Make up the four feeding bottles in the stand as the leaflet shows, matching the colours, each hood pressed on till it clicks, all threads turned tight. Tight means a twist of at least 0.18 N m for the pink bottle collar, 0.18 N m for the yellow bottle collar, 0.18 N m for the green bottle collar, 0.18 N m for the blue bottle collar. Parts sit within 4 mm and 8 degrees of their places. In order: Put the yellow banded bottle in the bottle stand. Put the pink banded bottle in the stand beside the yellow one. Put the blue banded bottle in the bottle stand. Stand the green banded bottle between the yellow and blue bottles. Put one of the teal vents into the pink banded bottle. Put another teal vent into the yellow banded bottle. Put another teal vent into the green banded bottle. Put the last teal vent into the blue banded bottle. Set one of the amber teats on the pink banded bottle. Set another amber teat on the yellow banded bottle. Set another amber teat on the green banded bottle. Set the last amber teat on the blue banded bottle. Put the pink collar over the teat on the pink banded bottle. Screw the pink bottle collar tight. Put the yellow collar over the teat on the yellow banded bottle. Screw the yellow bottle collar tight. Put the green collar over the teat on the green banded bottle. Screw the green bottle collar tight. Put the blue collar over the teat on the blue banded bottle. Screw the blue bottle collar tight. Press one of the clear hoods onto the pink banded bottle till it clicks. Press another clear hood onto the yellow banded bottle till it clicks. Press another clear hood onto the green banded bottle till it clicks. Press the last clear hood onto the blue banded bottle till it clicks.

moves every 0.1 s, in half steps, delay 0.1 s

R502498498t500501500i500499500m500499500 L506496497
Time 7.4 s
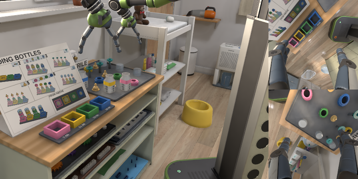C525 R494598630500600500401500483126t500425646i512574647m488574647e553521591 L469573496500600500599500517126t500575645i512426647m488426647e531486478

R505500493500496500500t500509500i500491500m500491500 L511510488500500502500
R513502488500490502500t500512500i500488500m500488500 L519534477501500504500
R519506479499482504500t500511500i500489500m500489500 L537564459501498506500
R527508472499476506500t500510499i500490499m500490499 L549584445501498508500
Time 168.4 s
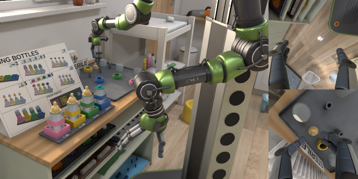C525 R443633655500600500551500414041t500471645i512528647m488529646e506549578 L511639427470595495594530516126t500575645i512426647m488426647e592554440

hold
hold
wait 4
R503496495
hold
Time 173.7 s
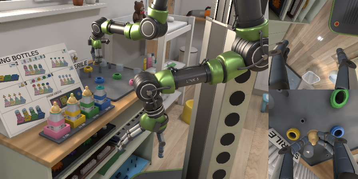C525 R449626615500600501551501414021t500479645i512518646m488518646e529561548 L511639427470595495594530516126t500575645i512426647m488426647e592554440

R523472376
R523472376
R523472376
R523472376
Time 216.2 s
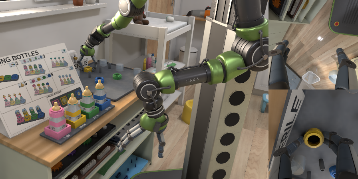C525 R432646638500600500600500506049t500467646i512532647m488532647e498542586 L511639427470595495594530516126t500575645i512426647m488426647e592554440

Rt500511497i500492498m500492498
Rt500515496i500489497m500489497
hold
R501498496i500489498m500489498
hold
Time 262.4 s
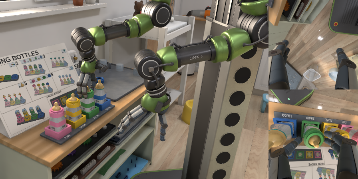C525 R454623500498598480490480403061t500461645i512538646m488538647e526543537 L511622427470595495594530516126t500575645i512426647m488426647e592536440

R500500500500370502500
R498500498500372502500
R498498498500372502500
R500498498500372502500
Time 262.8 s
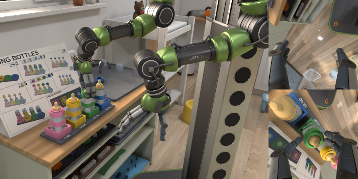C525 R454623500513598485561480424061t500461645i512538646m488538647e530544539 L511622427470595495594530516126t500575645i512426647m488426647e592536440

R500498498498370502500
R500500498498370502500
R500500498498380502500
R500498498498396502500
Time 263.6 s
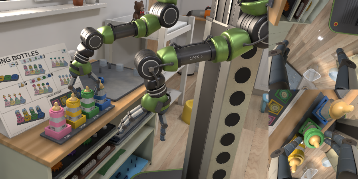C525 R454623500518598506594481529061t500461645i512538646m488538647e534544541 L511622427470595495594530516126t500575645i512426647m488426647e592536440

Rt500505500i500495500m500495500
hold
Rm500495500
Rt500505500i500495500m500495500
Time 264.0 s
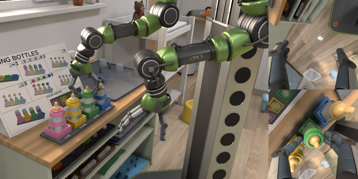C525 R454623500518598506593481531053t500464645i512535646m488535647e534544542 L511622427470595495594530516126t500575645i512426647m488426647e592536440

Rt500505500i500495500m500495500
R500500500i500499500m500495500
Rt500502500i500498500m500498500
Rt500507499i500494499m500495499
Rt500512497i500489498m500490498
Rt500512497
Rt500513497i500488498m500488498
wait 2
R502500502500528500500
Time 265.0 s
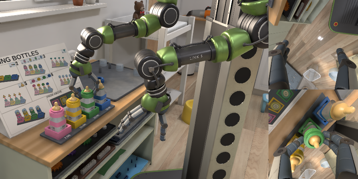C525 R454623500518598506593481531046t500469645i512532647m488532647e534544542 L511622427470595495594530516126t500575645i512426647m488426647e592536440

R503500504500560498500
R503500504500592498500
R503500506500612500500
R503500506502624500500
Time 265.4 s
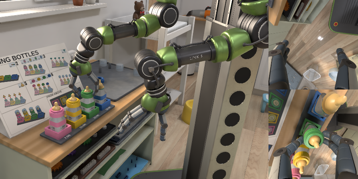C525 R454623500520598497597480487046t500468645i512532647m488531647e533544541 L511622427470595495594530516126t500575645i512426647m488426647e592536440

R503500506502630500500
R503500504502632500500
R505500503502630500500
R505500503502630500500
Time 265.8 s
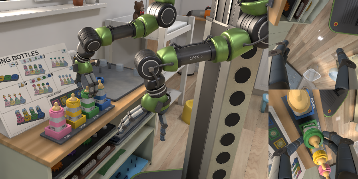C525 R454623500512598485560480422046t500468645i512532647m488531647e530544539 L511622427470595495594530516126t500575645i512426647m488426647e592536440

R504500501500630500500
R506500501500630500500
R506500501500630500500
R506500499500630498500
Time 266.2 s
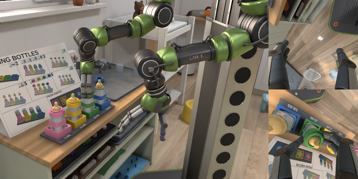C525 R455623501497598481487480403046t500468645i512532647m488531647e526543537 L511622427470595495594530516126t500575645i512426647m488426647e592536440

R506500499500630498500
R504500497500628498500
R504500497500628498500
R503500495500630498500
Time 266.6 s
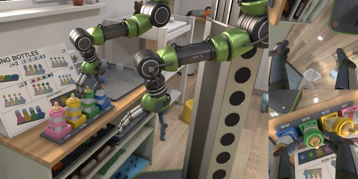C525 R455623500485598488423481440046t500468645i512532647m488531647e523543536 L511622427470595495594530516126t500575645i512426647m488426647e592536440

R503500495500630500500
R501500496500630500500
R501500496500630500500
R499500496500630500500
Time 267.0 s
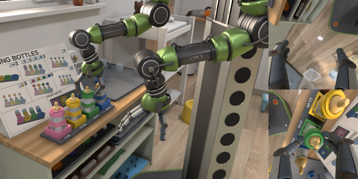C525 R455623500481598503403481512046t500468645i512532647m488531647e524543537 L511622427470595495594530516126t500575645i512426647m488426647e592536440

R499500496500630500500
R500500498498630500500
R498500498498630500500
R498500498498630500500
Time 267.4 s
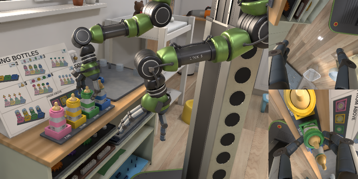C525 R455623499489598515439481577046t500468645i512532647m488531647e527543539 L511622427470595495594530516126t500575645i512426647m488426647e592536440

R498500498500630500500
R498500500500630502500
R498500500500628502500
R498500502500628502500
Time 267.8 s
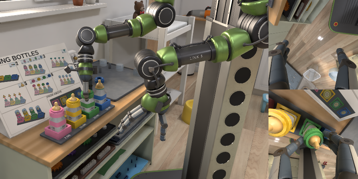C525 R454623499501598520502480598046t500468645i512532647m488531647e530544540 L511622427470595495594530516126t500575645i512426647m488426647e592536440

R498500502500626502500
R498500502500614502500
R498500502500594502500
R500500500498560502500
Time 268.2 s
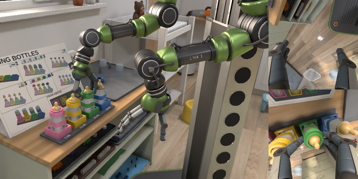C525 R454623500514598513571480568046t500468645i512532647m488531647e533544541 L511622427470595495594530516126t500575645i512426647m488426647e592536440

hold
R502500500500508500500
hold
hold
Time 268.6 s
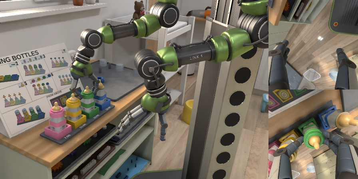C525 R454623499516598511579481558046t500468645i512532647m488531647e534544542 L511622427470595495594530516126t500575645i512426647m488426647e592536440

Rt500509498i500492498m500492498
Rt500503500i500497500m500497500
Rt500499500i500501500m500501500
Rt500498500i500502500m500502500
Rt500497500i500503500m500503500
Rt500496500i500504500m500504500
Rt500494500i500505500m500506500
R500498500t500496500i500503500m500504500
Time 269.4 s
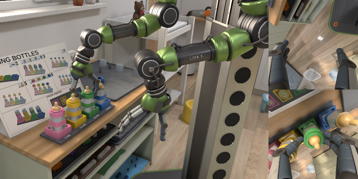C525 R454623499516598511579481558054t500464645i512536647m488535647e534544542 L511622427470595495594530516126t500575645i512426647m488426647e592536440

hold
hold
R502500502500496500500
R502500502500472500500
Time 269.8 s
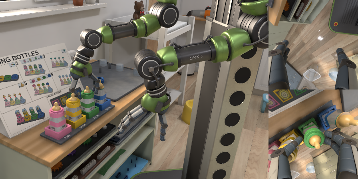C525 R454623499516598511579481559060t500461645i512538647m488538647e534544541 L511622427470595495594530516126t500575645i512426647m488426647e592536440

R504500499500442500500
R504498499500410500500
R506498499500388500500
R506498497498376500500
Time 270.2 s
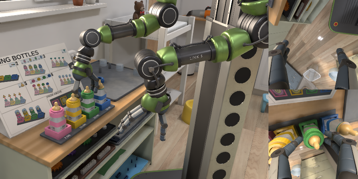C525 R455623500509598518545480587060t500461645i512538647m488538647e533544541 L511622427470595495594530516126t500575645i512426647m488426647e592536440

R504498497498372500500
R502498498498370500500
R504500501498370500500
R506500501498370498500
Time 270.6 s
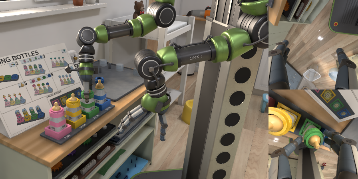C525 R455623500494598519471480594060t500461645i512538647m488538647e529544540 L511622427470595495594530516126t500575645i512426647m488426647e592536440

R504498501500370498500
R502498502500370498500
R503500504500370500500
R503500504500372500500
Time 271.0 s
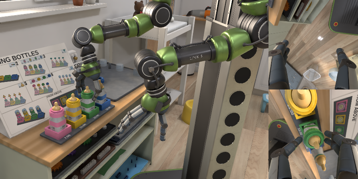C525 R455623500483598509413481546060t500461645i512538647m488538647e525543538 L511622427470595495594530516126t500575645i512426647m488426647e592536440

R505500505500372500500
R503498504500370498500
R501498504502370498500
R501498504502370500500
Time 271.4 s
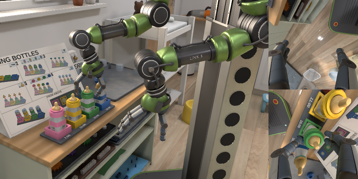C525 R455623500482598494406481471060t500461645i512538647m488538647e523543536 L511622427470595495594530516126t500575645i512426647m488426647e592536440

R501498504500372500500
R501498504500370500500
R499498504500370500500
R498500502500370500500
